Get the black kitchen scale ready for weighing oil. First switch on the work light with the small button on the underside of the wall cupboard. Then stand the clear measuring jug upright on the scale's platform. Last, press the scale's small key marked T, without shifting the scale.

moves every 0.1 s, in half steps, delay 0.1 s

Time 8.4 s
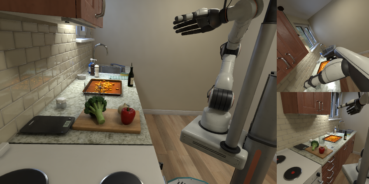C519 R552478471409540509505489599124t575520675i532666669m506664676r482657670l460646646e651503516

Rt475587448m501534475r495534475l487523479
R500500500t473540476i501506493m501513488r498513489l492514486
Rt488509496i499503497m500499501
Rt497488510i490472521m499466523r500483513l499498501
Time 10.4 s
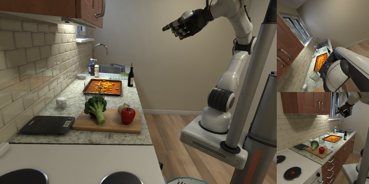C519 R534486468412547509515509598000t530563614i525566676m509562606r485557594l468555585e659493493

R435530516466494495500
R444528519467488499500
R452524523467486502500
R457522522468484506500
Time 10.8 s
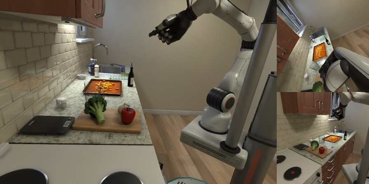C519 R519493470414550494513533593000t530563614i525566676m509562606r485557594l468555585e661489477

R459522522470484510500
R461524524471484511500
R462524523471484514500
R464524522472488516500
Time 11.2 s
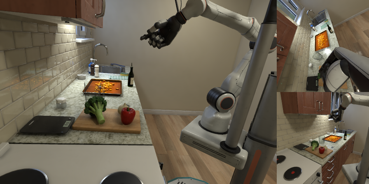C519 R509498473413542473500555583000t530563614i525566676m509562606r485557594l468555585e664489465

R465522523475490516500
R465522523475490516500
R467524522476490518500
R467524522476492518500
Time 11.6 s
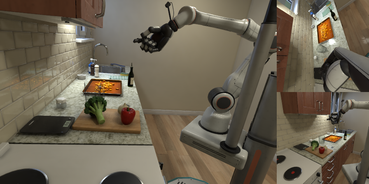C519 R501502476412527460488569572000t530563614i525566676m509562606r485557594l468555585e661488455

R469524522476494518500
R471526521477496519500
R470528520477496519500
R469526518475496521500
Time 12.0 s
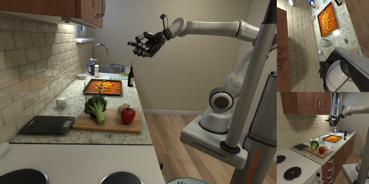C519 R492507480413504451473579555000t530563614i525566676m509562606r485557594l468555585e654486451

R469526518475498521500
R469530515477498519500
R469530515477498522500
R469528515477500522500
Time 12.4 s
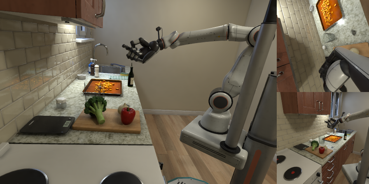C519 R486511483415485450461583541000t530563614i525566676m509562606r485557594l468555585e645483453

R475524516480502520500
R482518516485504516500
R489512513491504511500
R498506507495502506500
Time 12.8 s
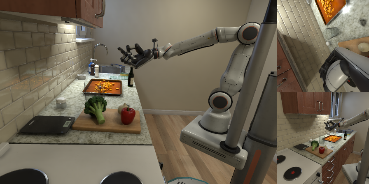C519 R478516487419463455448581527000t530563614i525566676m509562606r485557594l468555585e635481458

hold
R503500500500502500500
hold
hold
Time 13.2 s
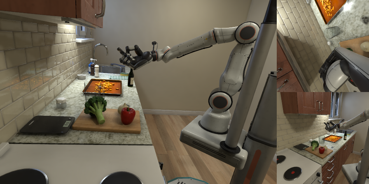C519 R478517488420460456446580526000t530563614i525566676m509562606r485557594l468555585e633481459

R496496491498498501500
R486496478495496504500
R474496457495494506500
R464494440493492510500
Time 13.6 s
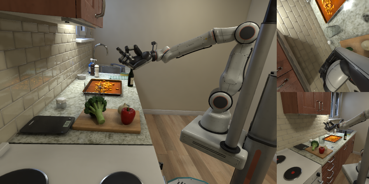C519 R477516487420459456445580524000t530563614i525566676m509562606r485557594l468555585e632481459

R455490424489492513500
R447492415488490514500
R444490410486488515500
R445492409485488513500
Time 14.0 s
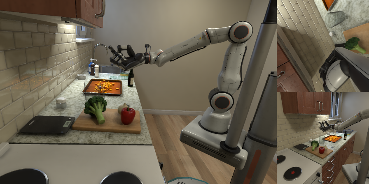C519 R466514470428448455436576514000t530563614i525566676m509562606r485557594l468555585e624481463

R445490409487488512500
R445490409488488514500
R445490409488488514500
R447488410488488514500
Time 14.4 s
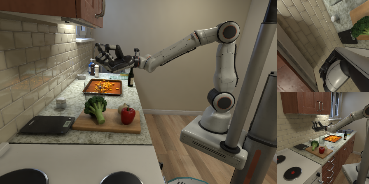C519 R454511450438436455428569501000t530563614i525566676m509562606r485557594l468555585e609482465

R453484418489488513500
R456482426490490510500
R462476434491492509500
R468472439493494508500
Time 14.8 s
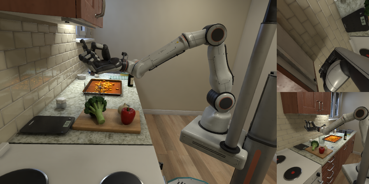C519 R442508432449426456422561489000t530563614i525566676m509562606r485557594l468555585e593487462

R473472450496496505500
R479474461498496504500
R486480473498496501500
R493488483498498501500
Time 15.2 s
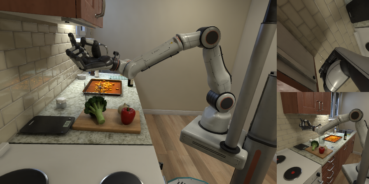C519 R436502420455422458419556483000t530563614i525566676m509562606r485557594l468555585e586490458

hold
R502496499
hold
hold
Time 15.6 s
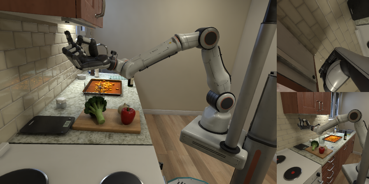C519 R434501418455421458419555482000t530563614i525566676m509562606r485557594l468555585e584491458

hold
hold
R507496502
hold
hold
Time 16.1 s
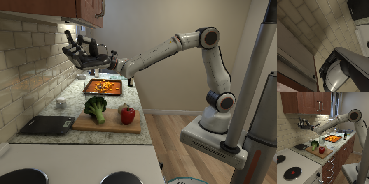C519 R435500418455421458419556482000t530563614i525566676m509562606r485557594l468555585e585491458

R503498500
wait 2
R503494500
R503490500
R503488500
R501488502
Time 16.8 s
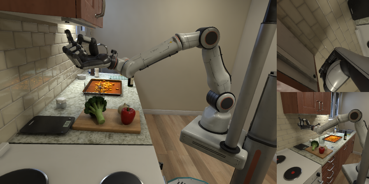C519 R434500418455421458419556482000t530563614i525566676m509562606r485557594l468555585e585491458

R501486502
R503486500
R503486500
R503488500
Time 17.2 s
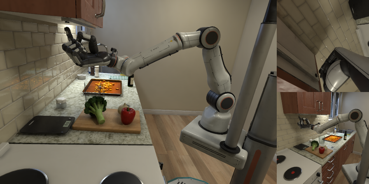C519 R434497418455421458419556482000t530563614i525566676m509562606r485557594l468555585e586490458

R501488502
R503486500
R504486502
R504486502
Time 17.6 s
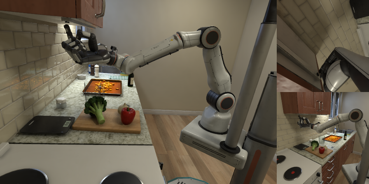C519 R434495418455421458419556482000t530563614i525566676m509562606r485557594l468555585e586490458

R503488500
R503488500
R503486500i500502501
R506484501
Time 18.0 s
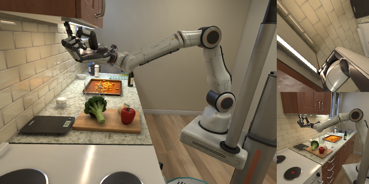C519 R434493418455421458419556482000t530563614i525566676m509562606r485557594l468555585e587490458

R504498502i499503501
R503500500
hold
hold
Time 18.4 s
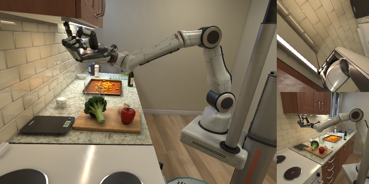C519 R434493418455421458419556482000t530563614i524569677m509562606r485557594l468555585e587490458

Ri500499500
hold
R503498500
R503508500
R505524504502500499500i500499500
R508542511505500496500
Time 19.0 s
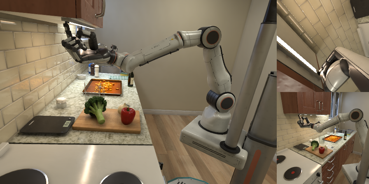C519 R434495418455421458419556482000t530563614i524568677m509562606r485557594l468555585e587490458

R509550523509500496500
R512546541520500493500
R516540555527500490500
R520534565528502487500
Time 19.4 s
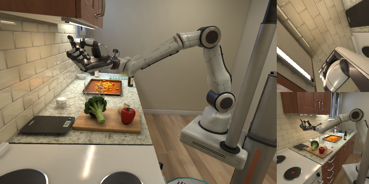C519 R435505422452427452421560487000t530563614i525567676m509562606r485557594l468555585e587489460

R520534565531502485500
R519530563531502485500
R515526561530504483500
R514524557527506483500
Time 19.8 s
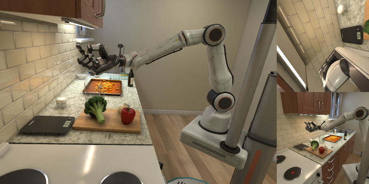C519 R439515437443448436430571505000t530563614i525567676m509562606r485557594l468555585e594486465

R514518549524506485500
R509512536517504490500
R505506521512502493500
hold
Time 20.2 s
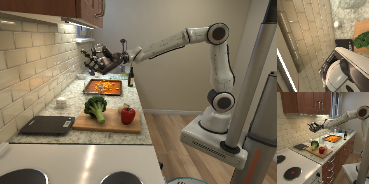C519 R441520446436465432437576519000t530563614i525567676m509562606r485557594l468555585e600485467

hold
R503498500
hold
Ri500503501
Rt498499517i497525506m499503508r500500502
Rt495479547i495561503m498520532r499503520l500498511
